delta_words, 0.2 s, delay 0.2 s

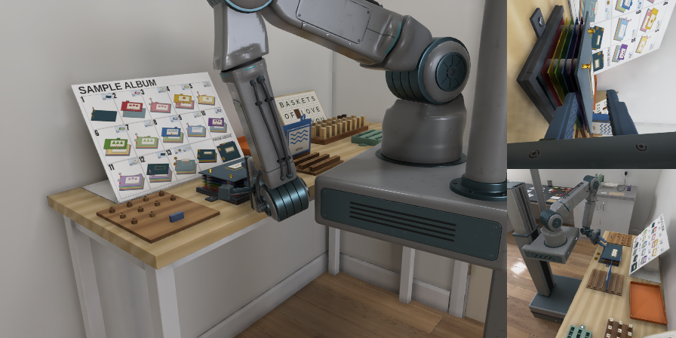R -23 276 876, -30 10 95, -9 -99 8, 33. Base. Camera 338, -1 29 96, 100 4 0

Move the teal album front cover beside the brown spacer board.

R left 1 away 3 close 10 B500500500
